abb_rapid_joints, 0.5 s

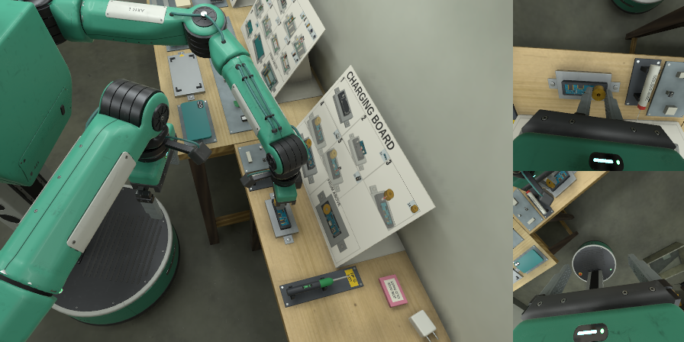R joints 109 41 -87 115 -71 97 -104, 481 -145 296, 0 0 -100, 0 -100 0, 110. L joints 89 6 -104 60 97 -77 69, 702 -9 42, -1 0 -100, -27 96 0, 24. Torso joints 590. Base. Camera 689 -462 876, -6 54 -84, 99 13 2
T_ROB_R: MoveAbsJ [108.9,40.6,-87.2,115.3,-70.6,97.3,-103.7], vmax, fine, tool0;
T_ROB_R: g_MoveTo 110.0;
T_ROB_L: MoveAbsJ [88.7,5.9,-104.3,60.1,96.7,-77.0,69.0], vmax, fine, tool0;
T_ROB_L: g_MoveTo 24.2;
Set_torso [589.8];
Set_base [0.0,0.0,0.0];

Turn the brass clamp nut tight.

T_ROB_R: MoveAbsJ [109.3,40.5,-86.9,115.0,-70.1,97.7,-103.7], vmax, fine, tool0;
T_ROB_L: MoveAbsJ [88.5,6.1,-102.9,60.2,96.1,-78.3,6.8], vmax, fine, tool0;
T_ROB_L: g_MoveTo 0.0;
Set_torso [584.9];
Set_base [0.2,-0.1,0.0];
